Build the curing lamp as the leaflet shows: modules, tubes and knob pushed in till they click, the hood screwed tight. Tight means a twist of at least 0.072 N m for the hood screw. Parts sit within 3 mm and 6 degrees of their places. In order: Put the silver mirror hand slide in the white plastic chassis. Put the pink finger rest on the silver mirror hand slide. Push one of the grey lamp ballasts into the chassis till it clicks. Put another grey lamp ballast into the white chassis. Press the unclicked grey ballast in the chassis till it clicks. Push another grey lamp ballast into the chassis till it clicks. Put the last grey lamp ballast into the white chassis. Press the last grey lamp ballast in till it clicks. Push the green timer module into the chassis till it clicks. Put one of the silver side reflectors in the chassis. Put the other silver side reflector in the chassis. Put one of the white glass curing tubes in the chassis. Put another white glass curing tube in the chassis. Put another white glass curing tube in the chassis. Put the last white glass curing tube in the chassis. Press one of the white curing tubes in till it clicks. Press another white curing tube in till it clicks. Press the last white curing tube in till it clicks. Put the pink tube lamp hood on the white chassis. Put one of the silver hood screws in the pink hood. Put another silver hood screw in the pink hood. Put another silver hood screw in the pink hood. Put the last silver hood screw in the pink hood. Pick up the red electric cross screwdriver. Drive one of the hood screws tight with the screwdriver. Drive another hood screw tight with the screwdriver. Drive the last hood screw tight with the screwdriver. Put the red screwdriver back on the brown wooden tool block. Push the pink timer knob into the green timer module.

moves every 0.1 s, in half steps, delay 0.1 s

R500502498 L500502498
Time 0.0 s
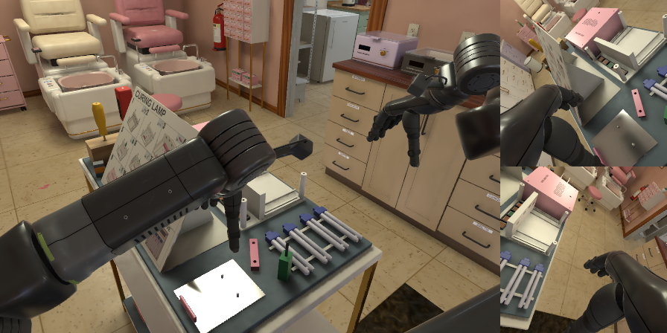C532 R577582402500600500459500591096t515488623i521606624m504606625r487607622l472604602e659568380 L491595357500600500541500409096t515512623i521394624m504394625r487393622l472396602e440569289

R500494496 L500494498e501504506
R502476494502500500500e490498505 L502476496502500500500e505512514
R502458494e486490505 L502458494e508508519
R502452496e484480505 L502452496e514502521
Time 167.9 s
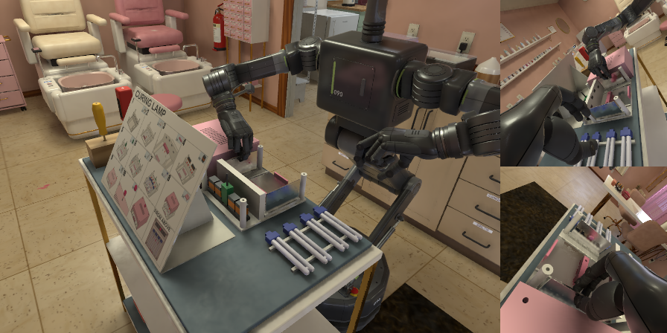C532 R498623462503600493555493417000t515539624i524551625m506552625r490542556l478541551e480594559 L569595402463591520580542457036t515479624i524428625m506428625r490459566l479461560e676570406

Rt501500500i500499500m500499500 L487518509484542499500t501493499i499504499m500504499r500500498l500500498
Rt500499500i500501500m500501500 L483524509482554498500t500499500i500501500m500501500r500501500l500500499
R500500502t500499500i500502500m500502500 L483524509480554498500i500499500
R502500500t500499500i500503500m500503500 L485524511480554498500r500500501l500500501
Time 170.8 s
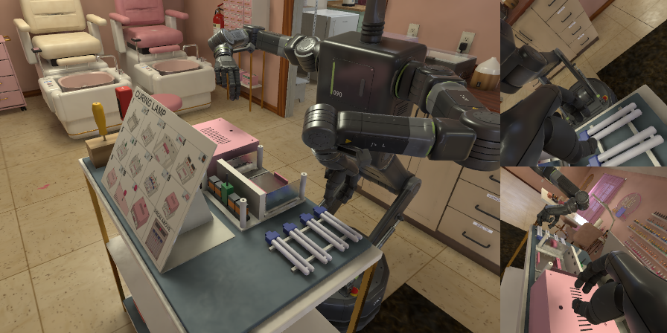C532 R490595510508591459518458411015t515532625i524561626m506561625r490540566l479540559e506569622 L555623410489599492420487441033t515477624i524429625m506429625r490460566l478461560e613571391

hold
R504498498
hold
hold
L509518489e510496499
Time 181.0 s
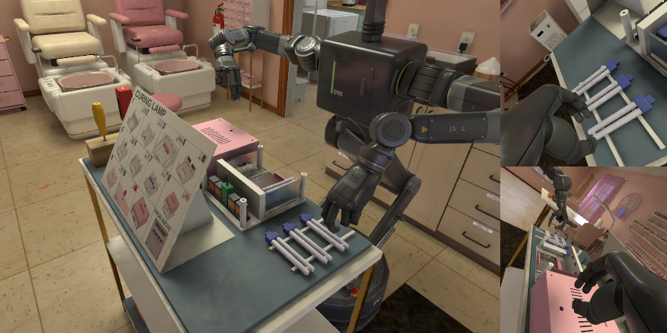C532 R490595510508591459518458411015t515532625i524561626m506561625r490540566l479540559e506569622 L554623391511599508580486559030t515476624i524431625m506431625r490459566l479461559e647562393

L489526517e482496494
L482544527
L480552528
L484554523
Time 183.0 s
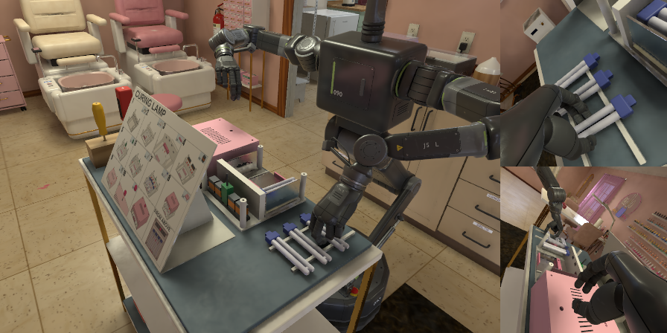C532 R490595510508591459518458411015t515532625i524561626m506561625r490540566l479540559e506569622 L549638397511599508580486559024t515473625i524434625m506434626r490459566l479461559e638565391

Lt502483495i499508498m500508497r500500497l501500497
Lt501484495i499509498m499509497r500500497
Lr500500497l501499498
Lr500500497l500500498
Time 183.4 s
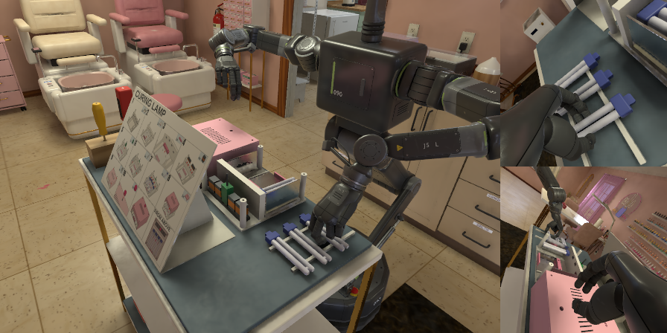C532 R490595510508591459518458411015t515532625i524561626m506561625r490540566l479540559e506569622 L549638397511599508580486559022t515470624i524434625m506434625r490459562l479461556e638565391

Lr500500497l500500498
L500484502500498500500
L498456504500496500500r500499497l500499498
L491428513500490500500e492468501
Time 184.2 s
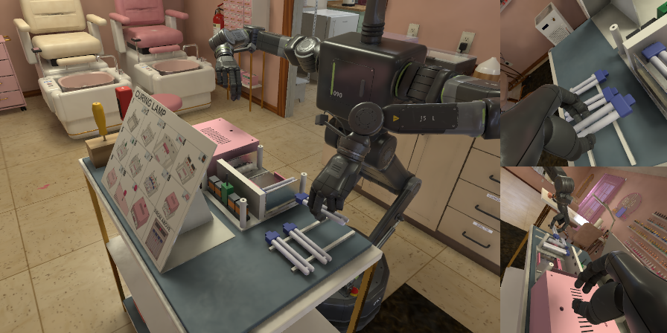C532 R490595510508591459518458411015t515532625i524561626m506561625r490540566l479540559e506570622 L546620402510599510571486569021t515470624i524434625m506434625r490459557l478459552e634557391

L452452574500446496500r499499499l500499499e384442520
L447476580500442496500e369450531
L445490584502440496500e366462541
L447498584502440496500
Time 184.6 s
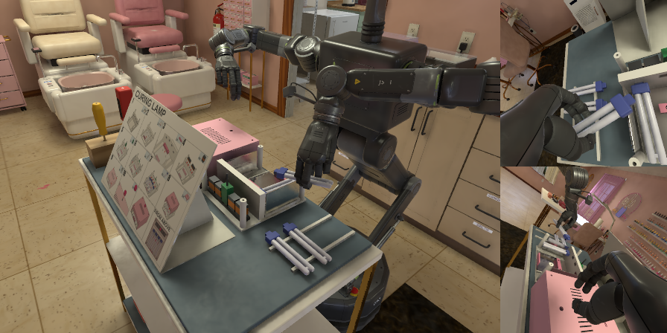C532 R490595510508591459518458411015t515532625i524561626m506561625r490540566l479540559e506569622 L536610417508599514541484590021t515470624i524434625m506434625r490457556l478458551e612546395

L447498582500438498500
L449498582500438498500
L449498584502440498500e391494573
L449506584502440498500e403484584
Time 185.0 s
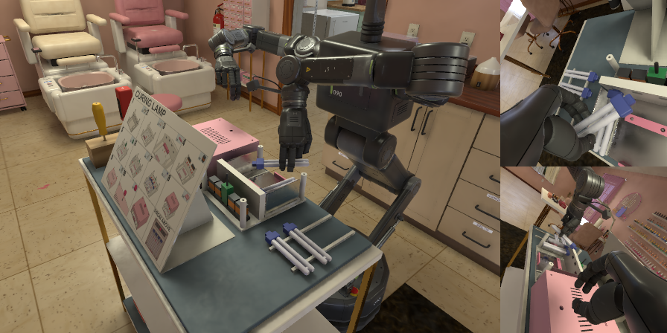C532 R490595510508591459518458411015t515532625i524561626m506561625r490540566l479540559e506569622 L525610434503599517499483599021t515470624i524434625m506434625r489457556l478458551e586543406

L449516582502440498500e408496587
L454532574500446498500e419522575
L458550565500454498500
L470558546502468500500e446560542
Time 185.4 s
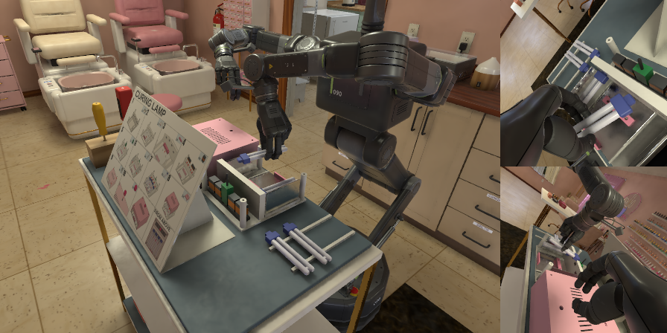C532 R490595510508591459518458411015t515532625i524561626m506561625r490540566l479540559e506569622 L513615453498598518455483588021t515470624i524434625m506434625r489457556l478458551e564546426

L480554526e466566517
L491538509500496502500e484548505
Le492522503
L502500500
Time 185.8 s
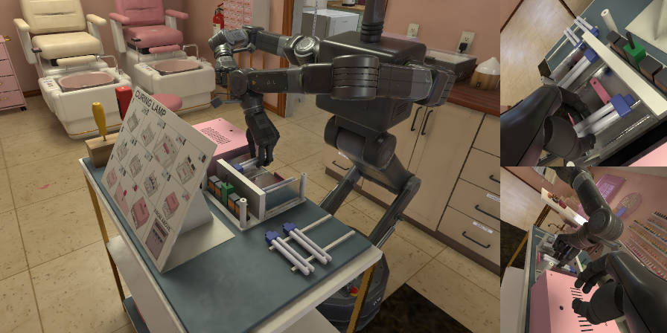C532 R490595510508591459518458411015t515532625i524561626m506561625r490540566l479540559e506569622 L508624458496598518446483582021t515470624i524434625m506434625r489457556l478458551e559555429

hold
L502498500
hold
hold
hold
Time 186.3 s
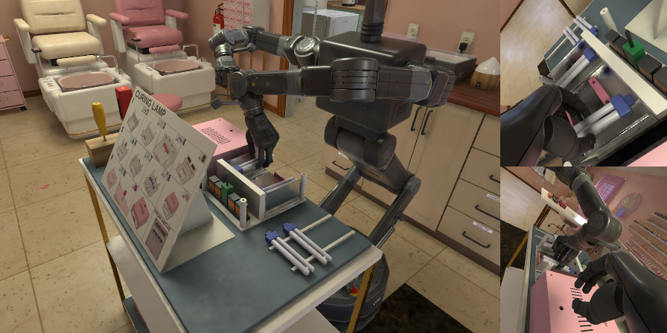C532 R490595510508591459518458411015t515532625i524561626m506561625r490540566l479540559e506569622 L508625458496598517446483583021t515470624i524434625m506434625r489457556l478458551e559556429

L504498498t500484495m500507498
hold
L504498500
hold
hold
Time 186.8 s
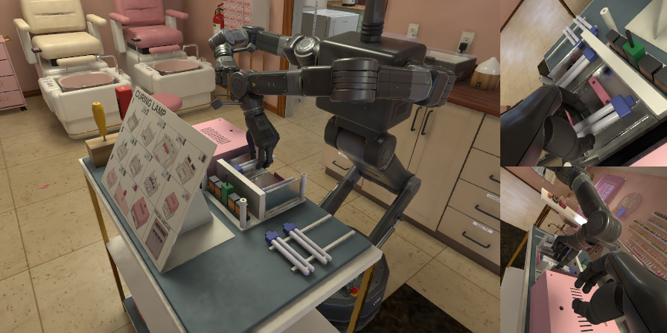C532 R490595510508591459518458411015t515532625i524561626m506561625r490540566l479540559e506569622 L509625458496598517446483583022t514470624i524434625m506434625r489457556l478458551e559556428

L500498502502498502500
L498498504504496502500e498516498
L498498502e498522496
L498500500502498502500e498522496
L498500498
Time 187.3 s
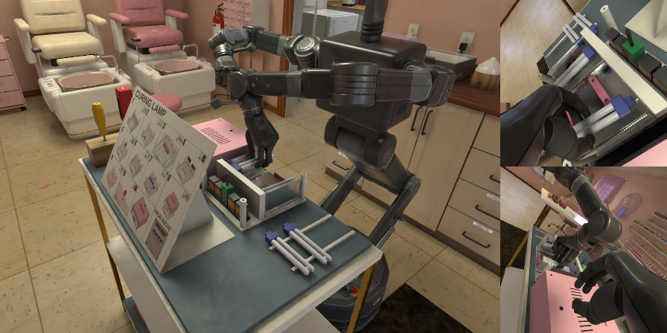C532 R490595510508591459518458411015t515532625i524561626m506561625r490540566l479540559e506569622 L508625459494598519445481581022t514470624i524434625m506434625r489457556l478458551e559559427

L498498496
L498496496
L496496496e496510504
L495498494e496518502
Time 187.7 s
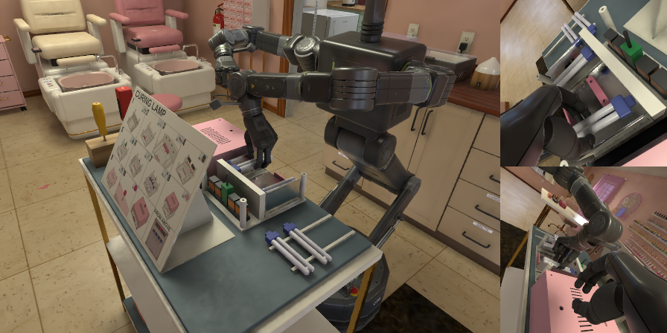C532 R490595510508591459518458411015t515532625i524561626m506561625r490540566l479540559e506569622 L507625458494598519445480581022t514470624i524434625m506434625r489457556l478458551e559560427

L495498494e496518502
L495500494e496512504
L495498494e496502506
Le496504504
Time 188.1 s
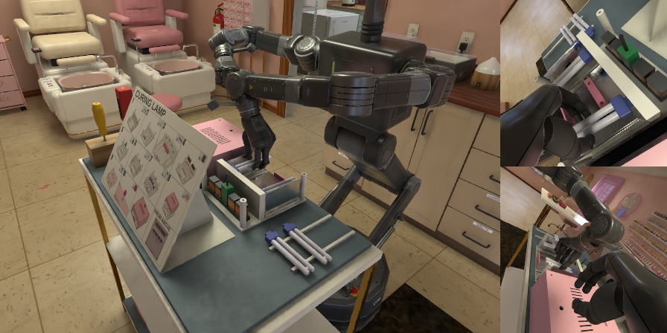C532 R490595510508591459518458411015t515532625i524561626m506561625r490540566l479540559e506569622 L505625457494598519445481581022t514470624i524434625m506434625r489457556l478458551e559563427

L500498498
Lt503484495m500508497
hold
hold
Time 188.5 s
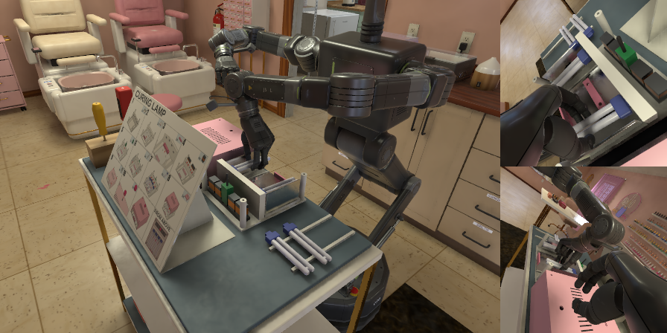C532 R490595510508591459518458411015t515532625i524561626m506561625r490540566l479540559e506569622 L505625457494598519445481581021t514470624i523434625m506434625r489457556l478458551e559563427

Lt501492498i499504499m500504499
Lt499500500i500499500m499500500
Lt500501500m500499500
Lt500501500i500498500m500498500
Lt500501500i500498500m500498500
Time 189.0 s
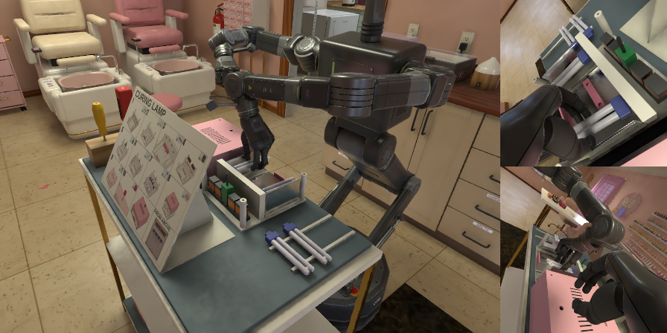C532 R490595510508591459518458411015t515532625i524561626m506561625r490540566l479540559e506569622 L505625457494598519445481581025t514473624i523433625m506433625r489457556l478458551e559563427

Lt500502500r500501502l500501501
Lm500499500r500501504l501502503
Lt501502500l501502506
Lr500501506l500501504
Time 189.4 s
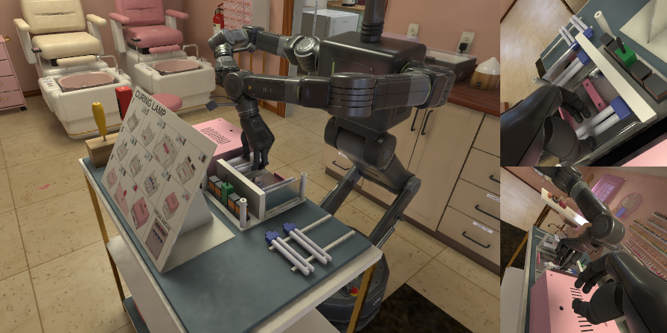C532 R490595510508591459518458411015t515532625i524561626m506561625r490540566l479540559e506569622 L505625457494598519445481581028t514474624i523431625m506431625r490458559l478460553e559563427

Ll500500502
L504498498r500501505l500500502
Lr500500502
L504490496r500500502e500488502
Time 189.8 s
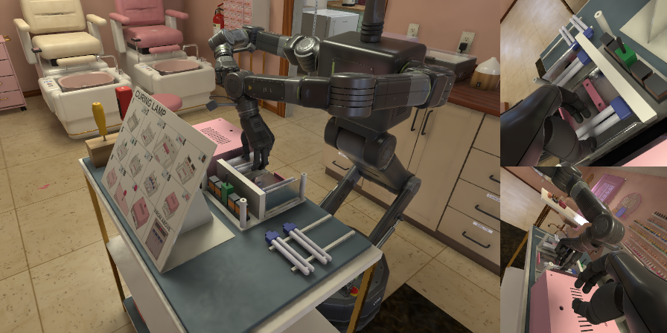C532 R490595510508591459518458411015t515532625i524561626m506561625r490540566l479540559e506569622 L505625457494598519445481581029t515475624i523431625m506431625r490460565l478460557e559563427

L504476496l501500501e502470504
L509458487498504500500l501500501e510446501
L518442473498512500500e523442486
L530444450496526502500l500500501e541448463
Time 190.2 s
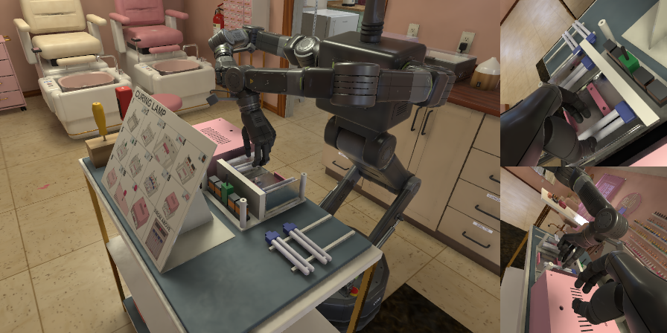C532 R490595510508591459518458411015t515532625i524561626m506561625r490540566l479540559e506569622 L506620455494598518446481582029t515475624i523431625m506431625r490460566l478460558e560557427

L540462425496542504500
L546478410494552503500
L550486406492554501500l501501501
L548486408492556503500
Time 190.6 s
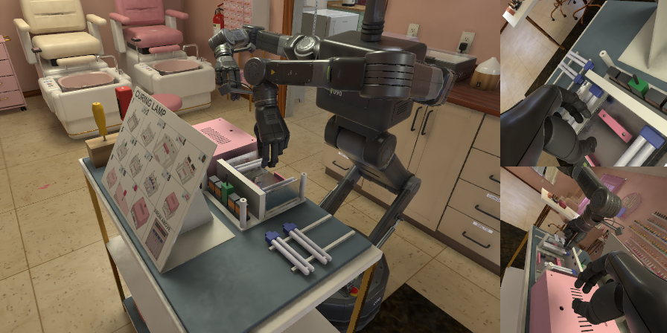C532 R490595510508591459518458411015t515532625i524561626m506561625r490540566l479540559e506569622 L514613439497599516474484595029t515475624i523431625m506431625r490460566l478460559e572549416

L548492408494556503500e600488434
L548494408492556503500e608492439
L550496408492556503500e611504445
L550498408492556503500e619512450
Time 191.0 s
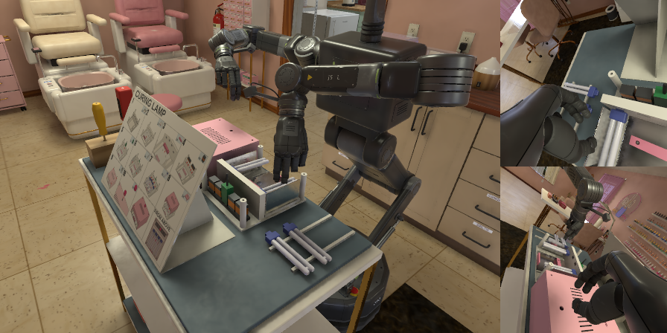C532 R490595510508591459518458411015t515532625i524561626m506561625r490540566l479540559e506569622 L523611420500599511514489598029t515475624i523431625m506431625r490460566l479461560e592547402

L550506408492556503500e622520458
L548516410492556503500e619528468
L548528412494554503500e614536478
L545534414494552503500
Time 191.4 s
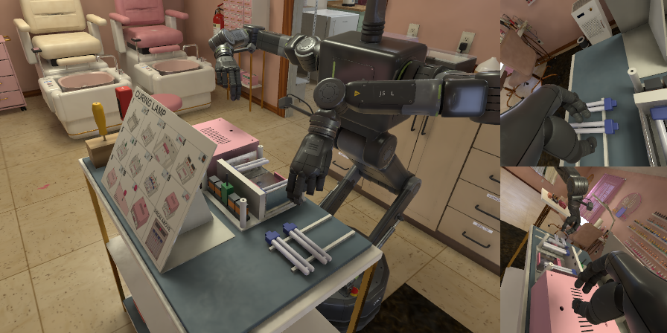C532 R490595510508591459518458411015t515532625i524561626m506561625r490540566l479540559e506569622 L533614401502600505552495585029t515475624i523431625m506431625r490460566l479461560e616551393

L541536421494548503500
L536536433494540503500
L529528446496532504500
L519518465496522502500
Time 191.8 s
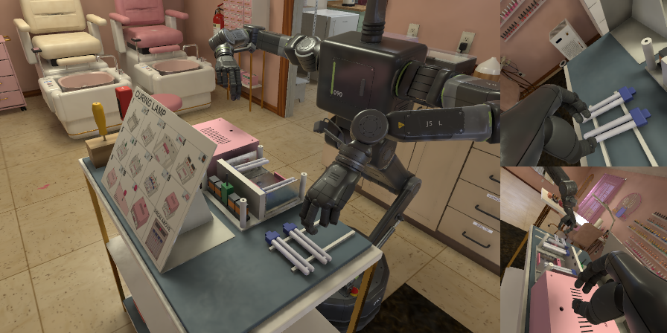C532 R490595510508591459518458411015t515532625i524561626m506561625r490540566l479540559e506569622 L541621385500600501576499565029t515475624i523431625m506431625r490460566l479461560e636559391

L509506483
L502500496
hold
hold
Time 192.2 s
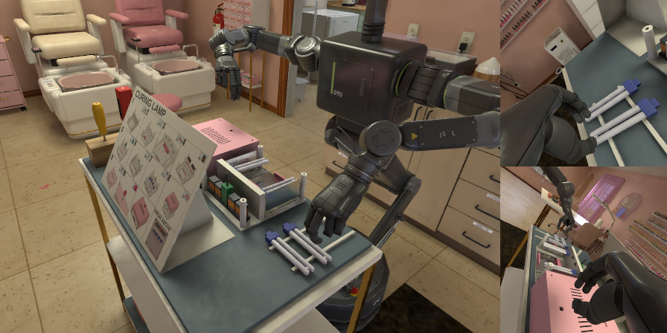C532 R490595510508591459518458411015t515532625i524561626m506561625r490540566l479540559e506569622 L542623382500600500580500560029t515475624i523431625m506431625r490460566l479461560e640561391

hold
hold
L500498502
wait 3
L491518513500502500500t500502500i500498500m500498500
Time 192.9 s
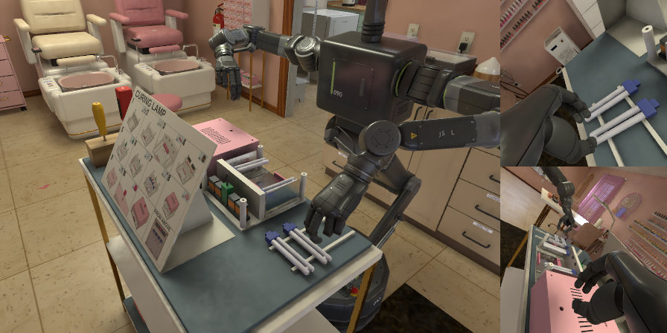C532 R490595510508591459518458411015t515532625i524561626m506561625r490540566l479540559e506569622 L542623382500600500580500560029t515475624i523431625m506431625r490460566l479461560e640561391

L482538525
L480552528
L482554525e468512495
L489550515500502500500e478512496
